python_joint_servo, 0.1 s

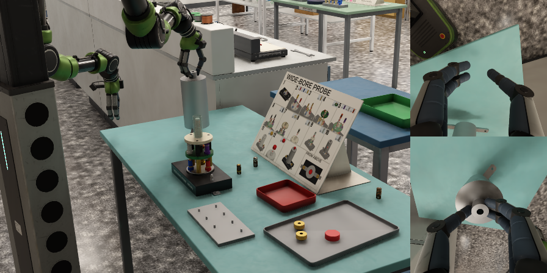R joints -42 34 63 -27 -66 -137, 591 171 1014, 0 0 -100, -100 -4 0, 20, tips 0 -18 144, 12 19 146, -12 19 146. L joints 25 -16 99 -21 -48 -146, 373 392 855, 0 -1 -100, 64 77 0, 30, tips 0 24 145, 12 -23 146, -12 -22 146. Torso joints 785. Base. Camera -608 -1484 1511, 56 75 -34, 79 -61 -5
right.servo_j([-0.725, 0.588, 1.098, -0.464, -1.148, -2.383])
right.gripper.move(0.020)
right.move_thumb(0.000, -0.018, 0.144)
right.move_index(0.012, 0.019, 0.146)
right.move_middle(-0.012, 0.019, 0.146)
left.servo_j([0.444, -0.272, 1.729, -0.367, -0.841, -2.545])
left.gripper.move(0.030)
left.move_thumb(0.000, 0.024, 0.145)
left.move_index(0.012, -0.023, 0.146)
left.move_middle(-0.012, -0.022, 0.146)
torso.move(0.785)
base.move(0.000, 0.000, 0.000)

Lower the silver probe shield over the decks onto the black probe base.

right.servo_j([-0.757, 0.478, 1.341, -0.363, -1.214, -2.579])
right.gripper.move(0.005)
right.move_thumb(0.000, 0.007, 0.132)
right.move_index(0.012, -0.001, 0.138)
right.move_middle(-0.012, 0.000, 0.138)
left.servo_j([0.444, -0.272, 1.728, -0.367, -0.840, -2.545])
